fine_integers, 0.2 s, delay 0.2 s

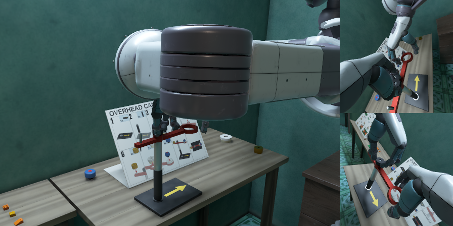R 498 115 246, 0 0 -100, 97 25 0, 77, tips 22 9 154, 34 107 155, 9 106 154. L 539 246 275, 0 0 -100, -34 94 0, 24, tips 21 -33 153, 34 -74 154, 9 -80 155. Camera 33 1043 627, 48 -82 -31, -86 -51 1
49797,11452,24570,19168,24847,-41,7665,2166,933,15355,3353,10672,15482,866,10604,15448,53860,24620,27549,5485,-30888,1,2431,2113,-3266,15252,3365,-7429,15441,914,-8045,15469

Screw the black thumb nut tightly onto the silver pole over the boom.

49747,11539,24568,19167,24843,-42,6576,2169,1372,15354,3350,9979,15482,863,9789,15452,53828,24721,27558,5428,-30890,-17,932,1984,-4469,14956,3225,-6795,15250,839,-7094,15180
